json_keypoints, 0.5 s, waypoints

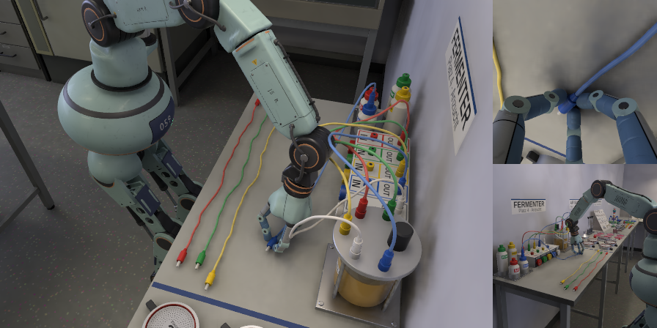R 498 -305 12, -18 -23 -96, 97 -19 -14, 16, tips 0 -20 147, 9 5 143, -15 7 147. Base. Camera 602 -827 756, -23 69 -69, 95 31 -1
{"arm": {"points": [519.7, -278.0, 127.2, 481.0, -301.9, 14.8, 515.6, -308.8, 9.9], "thumb": [0.0, -19.9, 146.6], "index": [9.0, 5.4, 142.8], "middle": [-15.4, 7.3, 146.6]}, "base": [0.0, 0.0, 0.000]}

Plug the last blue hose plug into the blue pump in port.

{"arm": {"points": [518.4, -279.1, 114.4, 486.3, -303.8, 1.0, 505.7, -307.7, -1.9], "thumb": [0.0, -7.6, 140.4], "index": [0.6, 0.4, 138.1], "middle": [1.8, -1.3, 137.1]}, "base": [-0.7, 0.5, 0.000]}
